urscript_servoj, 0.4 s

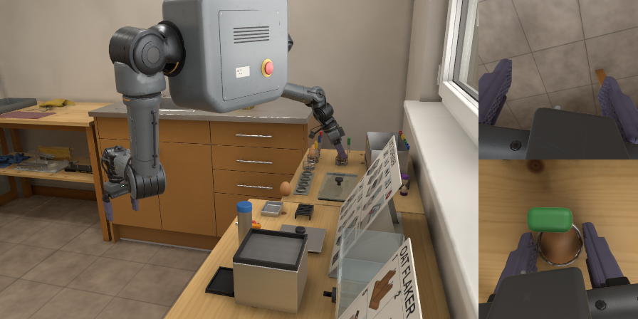R joints 54 31 116 71 54 -9 -45, 69 -772 49, -34 -25 -91, -59 81 0, 50. L joints 6 -2 -19 83 3 -90 16, 450 111 -13, 0 0 -100, 0 -100 0, 94. Torso joints 479. Base. Camera -783 802 613, 65 -69 -31, -74 -68 -4
servoj([0.9498, 0.5380, 2.0314, 1.2412, 0.9475, -0.1651, -0.7914]) # right
rq_move(118) # right
servoj([0.1103, -0.0376, -0.3260, 1.4507, 0.0525, -1.5674, 0.2756]) # left
rq_move(0) # left
set_torso([0.479])
set_base([0.000, 0.000, 0.0000])

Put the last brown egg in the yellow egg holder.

servoj([0.9888, 0.5215, 1.9933, 1.2922, 0.9820, -0.1588, -0.8040]) # right
servoj([0.1122, -0.0382, -0.3258, 1.4490, 0.0525, -1.5670, 0.2755]) # left
set_base([0.000, 0.000, 0.0003])
